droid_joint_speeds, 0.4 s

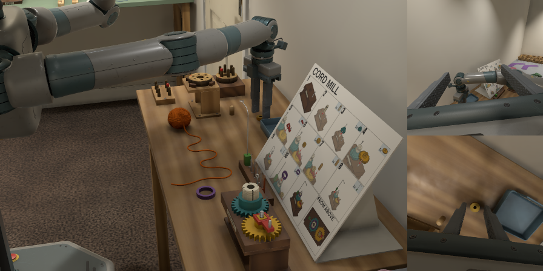R joints 94 -3 -101 38 -79 86 21, 778 11 30, 0 0 -100, 33 -94 0, 44. L joints 74 53 -17 139 -102 67 46, 499 160 469, 68 -73 -7, -72 -68 12, 128. Torso joints 570. Base. Camera 320 -1430 727, 17 87 -46, 98 -20 -2

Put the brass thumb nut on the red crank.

[-0.01, 0.01, 0.00, 0.02, -0.01, -0.02, 0.01, 0.66, 0.00, 0.00, 0.00, 0.00, 0.00, 0.00, 0.00, 0.00, 0.000, 0.000, 0.000, 0.000]
